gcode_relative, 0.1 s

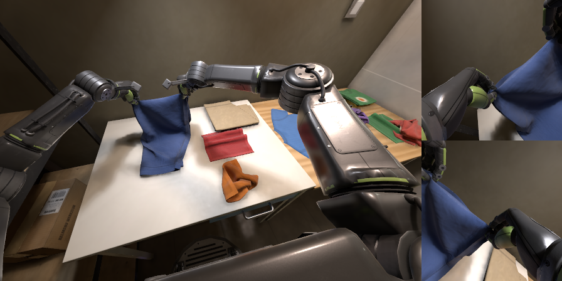R 705 -23 1032, 29 8 -95, 92 25 30, 0, tips 21 44 122, 22 60 126, 4 53 124, -13 51 122, -27 53 110. L 695 189 1034, 30 -3 -95, -95 11 -30, 0, tips 16 -45 122, 21 -60 126, 4 -57 125, -13 -52 122, -28 -54 109. Base. Head -12 48. Camera 102 -16 1383, 65 -14 -75, -22 -98 0

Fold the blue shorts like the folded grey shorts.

T1 G91 G1 X4.8 Y-0.1 Z-4.6
T2 G91 G1 X4.4 Y0.6 Z-5.3
